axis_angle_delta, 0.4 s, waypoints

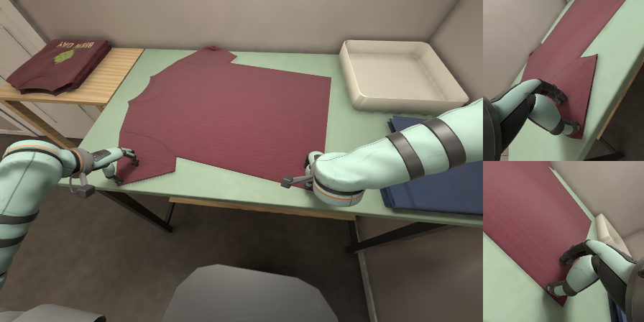R 442 -110 15, 0 0 -100, 99 -10 0, 45, tips 13 11 104, 18 68 105, 3 69 105. L 387 384 13, 0 0 -100, -97 24 0, 46, tips 13 -10 104, 18 -68 105, 4 -69 105. Base. Camera 180 14 477, 52 11 -85, 15 -99 -3

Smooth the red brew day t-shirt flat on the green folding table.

right position: 0.0 0.0 0.0; rotation: 0.14 -0.35 0.92 0.4; gripper: 4.5; thumb: 0.0 0.0 0.0; index: 0.0 0.0 0.0; middle: 0.0 0.0 0.0
left position: 0.0 0.0 -0.1; rotation: -0.21 -0.13 0.97 0.9; gripper: 4.6; thumb: 0.0 0.0 0.0; index: 0.0 0.0 0.0; middle: 0.0 0.0 0.0
base: 0.1 0.0 0.0
